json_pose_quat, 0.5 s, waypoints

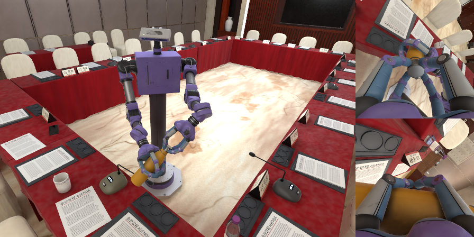R 858 -139 236, 86 27 -42, 40 13 91, 9, tips 0 -17 172, 14 -2 170, -2 12 169, -15 -2 171. L 792 -68 354, 9 -69 -72, 30 -67 68, 38, tips 0 28 177, 25 0 177, -2 -29 178, -32 0 178. Camera 1635 -249 1044, -83 22 -51, 24 97 3
{"right": {"position": [0.858, -0.139, 0.236], "rotation": [0.319, 0.498, 0.681, 0.431], "gripper": 0.009, "thumb": [0.000, -0.017, 0.172], "index": [0.014, -0.002, 0.170], "middle": [-0.002, 0.012, 0.169], "ring": [-0.015, -0.002, 0.171]}, "left": {"position": [0.792, -0.068, 0.354], "rotation": [0.377, 0.912, 0.160, -0.017], "gripper": 0.038, "thumb": [0.000, 0.028, 0.177], "index": [0.025, 0.000, 0.177], "middle": [-0.002, -0.029, 0.178], "ring": [-0.032, 0.000, 0.178]}}

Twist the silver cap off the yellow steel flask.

{"right": {"position": [0.858, -0.140, 0.236], "rotation": [0.320, 0.500, 0.686, 0.421], "gripper": 0.000, "thumb": [-0.003, -0.004, 0.165], "index": [0.010, 0.001, 0.169], "middle": [0.001, 0.006, 0.166], "ring": [-0.002, -0.009, 0.164]}, "left": {"position": [0.790, -0.056, 0.368], "rotation": [0.378, 0.915, 0.142, -0.009], "gripper": 0.023, "thumb": [-0.002, 0.010, 0.167], "index": [0.006, -0.007, 0.166], "middle": [-0.002, 0.003, 0.159], "ring": [0.005, 0.005, 0.156]}}
